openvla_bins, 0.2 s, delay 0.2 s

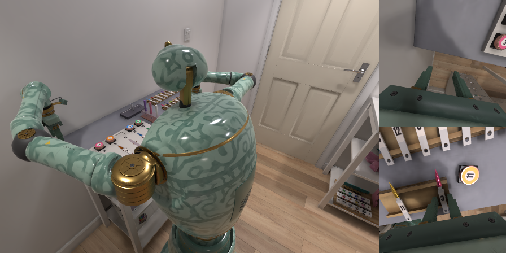R 22 -116 1178, -3 81 58, 57 -46 68, 24. L -588 44 830, -3 81 59, 82 36 -45, 50. Base. Camera 625, 3 -81 -59

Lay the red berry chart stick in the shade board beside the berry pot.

128 126 126 128 128 128 0 128 128 128 128 128 128 116 128 128 128
